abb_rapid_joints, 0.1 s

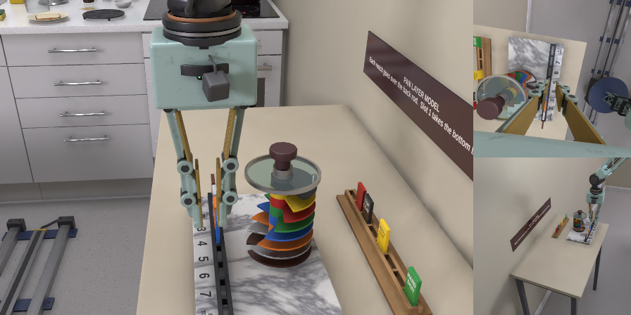R joints 17 37 103 1 40 -111, 762 -222 1000, 1 1 -100, -100 -6 -1, 20. Torso joints 145. Base. Camera 779 -788 1377, 3 88 -47, 100 -4 0
MoveAbsJ [17.1,36.7,102.9,0.7,40.1,-111.1], vmax, fine, tool0;
g_MoveTo 20.0;
Set_torso [144.7];
Set_base [0.0,0.0,0.0];

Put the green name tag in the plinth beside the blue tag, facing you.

MoveAbsJ [19.2,39.8,96.2,0.2,43.9,-112.9], vmax, fine, tool0;
Set_base [0.0,-0.1,0.0];
